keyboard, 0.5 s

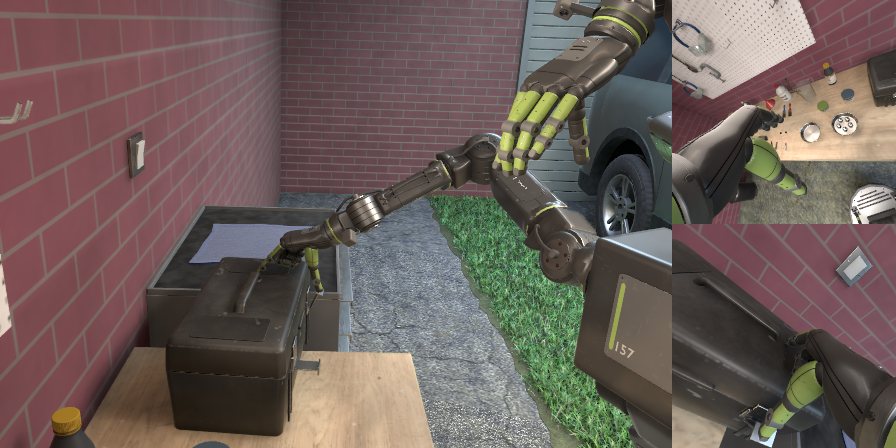R -92 529 1193, -33 94 2, -94 -33 6, 85, tips 14 -30 115, 22 104 125, 6 36 72, -10 34 63, -21 38 54. L 243 141 678, 0 100 0, 90 0 43, 96, tips 15 12 123, 21 -106 124, 4 -106 125, -13 -107 122, -28 -104 102. Camera 701, 1 32 95, 100 -3 0

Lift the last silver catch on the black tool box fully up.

R> d8 f1 s1 x12 L> a2
